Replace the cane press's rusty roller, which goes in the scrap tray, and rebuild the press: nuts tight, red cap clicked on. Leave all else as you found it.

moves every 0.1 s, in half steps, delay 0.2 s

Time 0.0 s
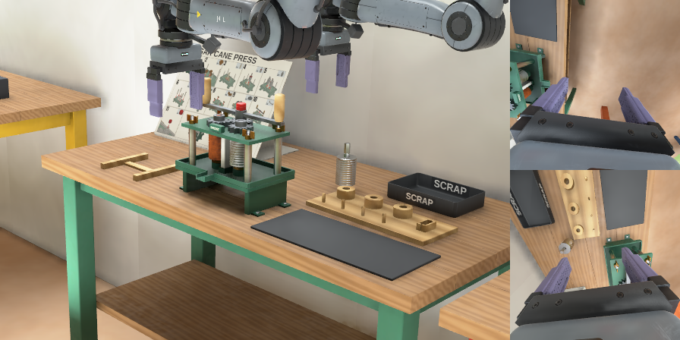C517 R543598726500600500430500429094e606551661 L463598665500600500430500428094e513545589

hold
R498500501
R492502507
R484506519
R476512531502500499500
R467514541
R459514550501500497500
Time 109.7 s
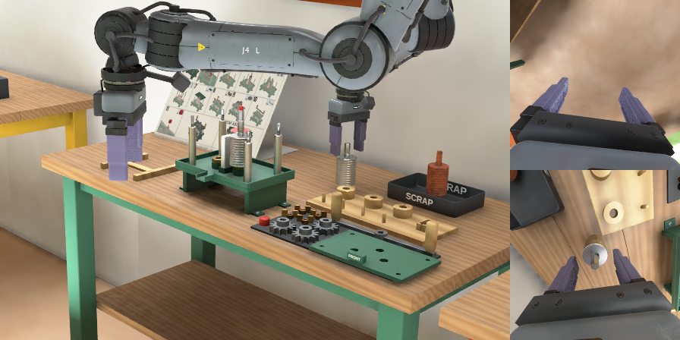C517 R560643757500600500418500443065e587555678 L451601575500600500492500400094e538548549

R498516501
R500504500500500500500
hold
hold
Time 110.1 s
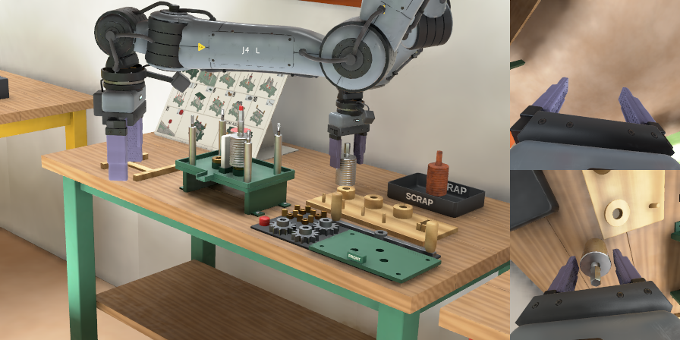C517 R560652757500600500418500443065e586554682 L451601575500600500492500400094e538548549

hold
hold
hold
R500486500
R497472499
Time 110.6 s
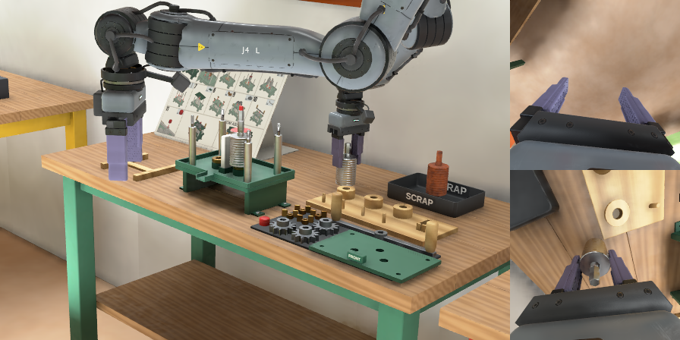C517 R560651757500600500418500443049e586554682 L451601575500600500492500400094e538548549

R490450506
R482432509500498500500
R466428507500494500500
R448434505500490500500
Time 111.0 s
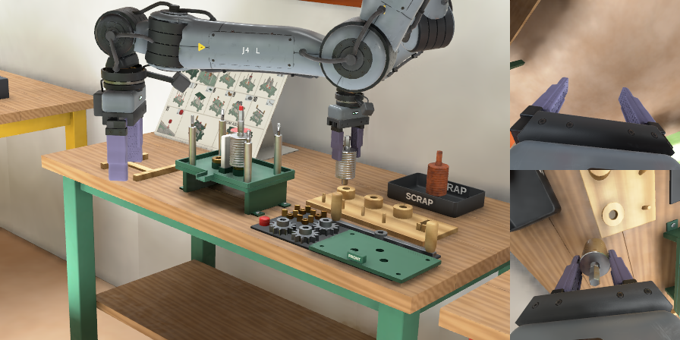C517 R559645756500600500418500443049e587555679 L451601575500600500492500400094e538548549

R428440507501488502500
R415444507503486501500
R410446507502486499500
R412446506500486500500
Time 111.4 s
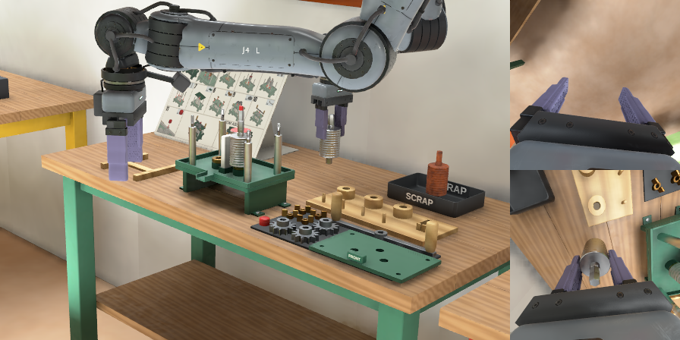C517 R547632757500600500422500437049e583555677 L451601575500600500492500400094e538548549

R412446506501486502500
R412446506501486502500
R412446504500486500500
R412446504500486500500
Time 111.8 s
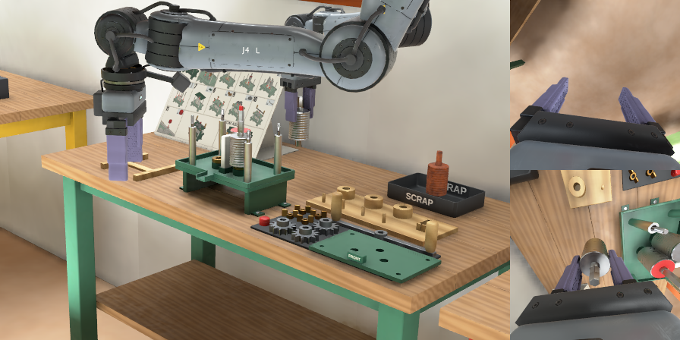C517 R527622757500600500430500429049e575554681 L451601575500600500492500400094e538548549

R412446506501486502500
R413448504501486502500
R412454504500484500500
R408464501500484500500
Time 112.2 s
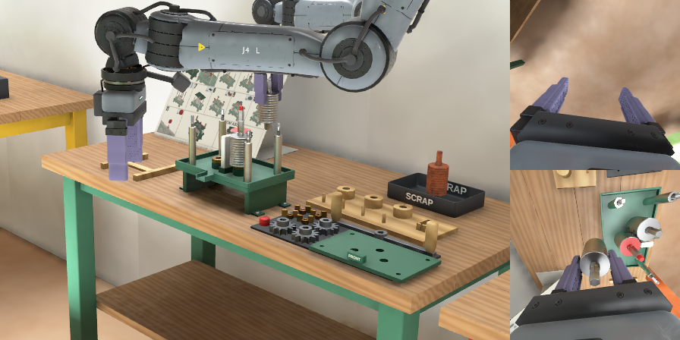C517 R508611758500600500438500422049e565550687 L451601575500600500492500400094e538548549

R413476480501484502500
R424490454500484500500
R443512441500486500500
R455526445500488500500
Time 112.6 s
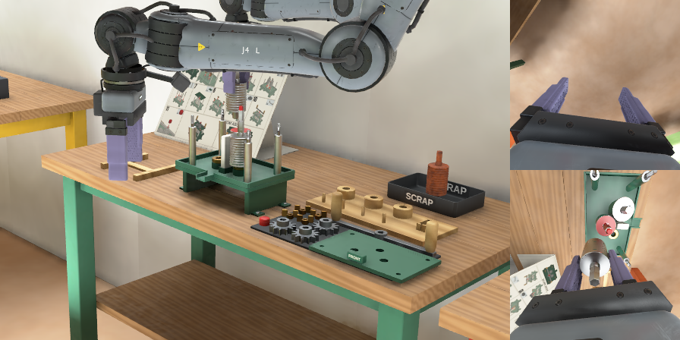C517 R489606755500600500448500414049e555545693 L451601576500600500492500400094e538548549

R473538463500492500500
R485546482501496502500
R495548498
R498544501500500500500
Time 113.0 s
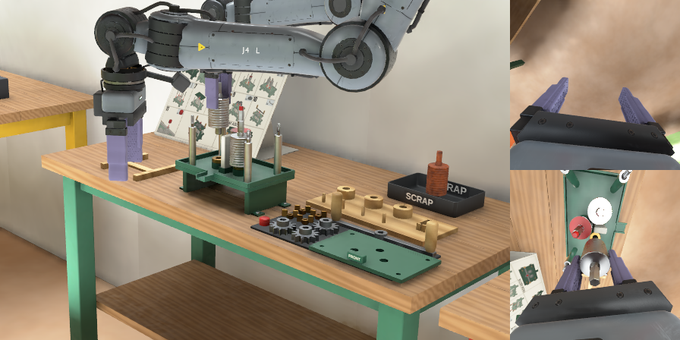C517 R481613744500600500455500411049e552545691 L451601575500600500492500400094e538548549

R499532503
R497520503
R498506505
R499496503
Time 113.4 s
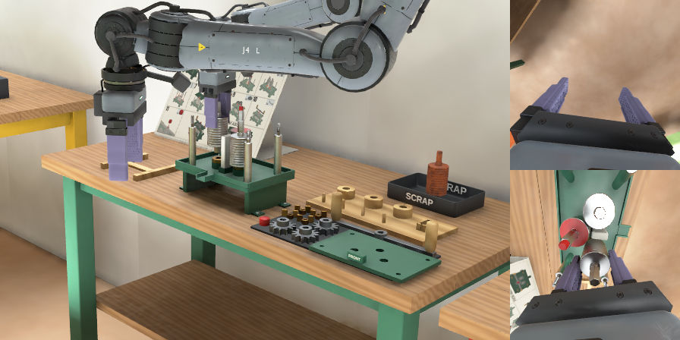C517 R481625744500600500455500410049e550543693 L451601575500600500492500400094e538548549

hold
hold
hold
hold
R497492503
